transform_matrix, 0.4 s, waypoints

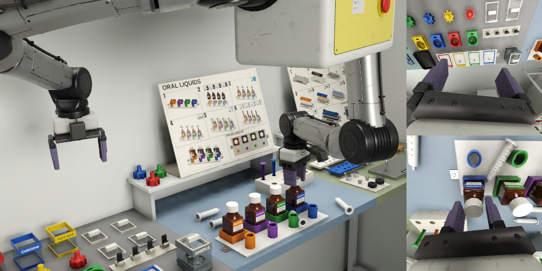R 247 -358 958, 0 0 -100, 2 100 0, 42. L 473 231 1159, 0 0 -100, -47 -88 0, 94. Base. Camera -389 795 1486, 63 -73 -28, -77 -64 -5
right matrix: -1.000 0.021 0.003 0.247 0.021 1.000 0.002 -0.358 -0.002 0.002 -1.000 0.958; gripper: 0.042
left matrix: 0.882 -0.471 0.005 0.473 -0.471 -0.882 0.001 0.231 0.004 -0.003 -1.000 1.159; gripper: 0.094
base: 0.000 0.000 0.000

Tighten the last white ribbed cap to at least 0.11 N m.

right matrix: -0.627 -0.779 0.006 0.245 -0.779 0.627 -0.002 -0.359 -0.003 -0.006 -1.000 0.958
left matrix: 0.882 -0.471 0.005 0.472 -0.471 -0.882 0.001 0.231 0.004 -0.003 -1.000 1.158
